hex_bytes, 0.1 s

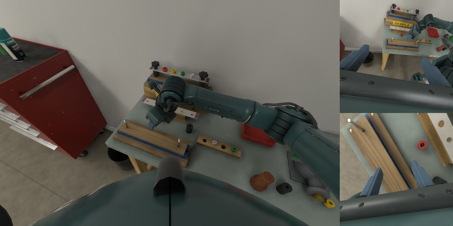R -48 438 341, -27 93 23, 66 0 75, 60. L -390 89 58, 47 54 70, 85 -5 -53, 110. Base. Head 0 49. Camera 557, 0 75 66, 100 0 0

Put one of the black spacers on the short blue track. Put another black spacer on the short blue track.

7BE8657A47D67F686A741800800800800800800000800800800800800
